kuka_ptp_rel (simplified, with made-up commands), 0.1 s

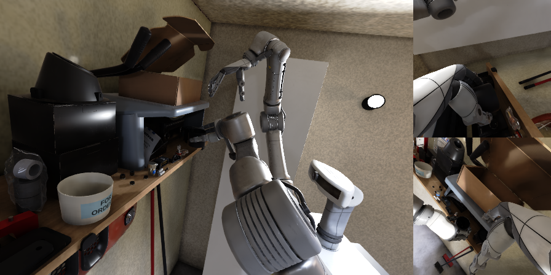R joints 169 73 -98 75 120 -115 39, 370 -322 232, 0 0 -100, 100 0 0, 104, tips 9 -10 133, 25 112 135, 7 113 135, -11 113 131. L joints 132 36 -71 106 76 -37 -4, 460 -277 61, 78 -41 -46, 44 90 -6, 61, tips 12 -12 134, 25 -89 135, 6 -89 136, -12 -88 131. Torso joints 868. Camera 480 474 275, -7 -96 -27, -99 3 15

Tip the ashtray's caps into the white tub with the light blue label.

R: PTP_REL {A1 -0.04, A2 0.01, A3 -0.01, A4 -0.04, A5 -0.03, A6 0.01, A7 -0.06}
L: PTP_REL {A1 -1.53, A2 3.23, A3 1.18, A4 2.37, A5 1.29, A6 0.82, A7 1.08}
L: GRIP(46.1)
